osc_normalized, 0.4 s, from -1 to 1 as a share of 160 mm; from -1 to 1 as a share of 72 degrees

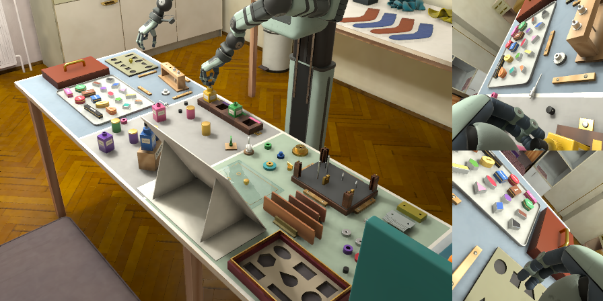R 431 -513 113, 0 0 -100, 98 -19 0, 37, tips 13 15 105, 20 64 105, 5 64 105, -9 33 55. L 434 -55 103, 0 0 -100, -83 56 0, 6, tips 12 -29 104, 21 -48 106, 5 -48 105, -8 -34 53. Base. Camera 1495 1325 942, -53 -64 -56, -77 64 0

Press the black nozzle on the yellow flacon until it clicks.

[0.000, 0.000, 0.000, 0.000, 0.000, 0.000, 0.09, 0.000, 0.000, 0.000, 0.000, 0.000, 0.000, 0.000, 0.000, 0.000, 0.000, 0.000, 0.000, -0.002, 0.002, 0.016, 0.000, 0.000, 0.000, 1.00, 0.000, 0.000, 0.000, 0.000, 0.000, 0.000, 0.000, 0.000, 0.000, 0.000, 0.000, -0.015, 0.000, 0.000, 0.000]
